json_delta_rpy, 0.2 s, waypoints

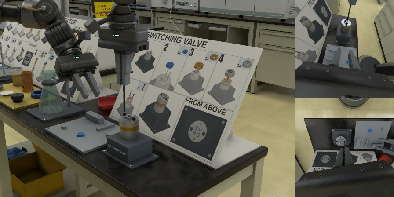R 593 -33 192, 0 0 -100, -39 92 0, 3. L 570 113 124, 7 -78 -62, -100 -9 0, 24. Base. Camera 194 -764 423, 51 80 -32, 84 -54 0

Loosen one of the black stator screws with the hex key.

{"right": {"position": {"x": -0.7, "y": -1.0, "z": -0.2}, "rotation": {"roll": 0.0, "pitch": 0.0, "yaw": -12.5}, "grip": 0.00}, "left": {"position": {"x": 0.1, "y": -0.1, "z": -0.1}}, "base": {"forward": 0.1, "left": 0.0, "turn_left": 0.0}}
